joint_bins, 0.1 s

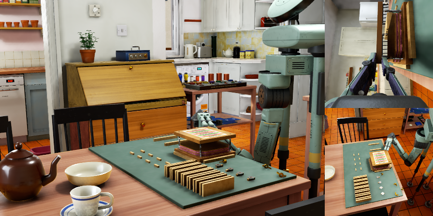R joints 93 9 -59 130 -63 104 -134, 527 32 842, 11 99 3, 1 3 -100, 13. Torso joints 544. Base. Camera 946 1600 1199, -14 -98 -16, -99 15 -2

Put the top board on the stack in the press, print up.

129 126 128 128 127 130 127 0 128 128 128 128
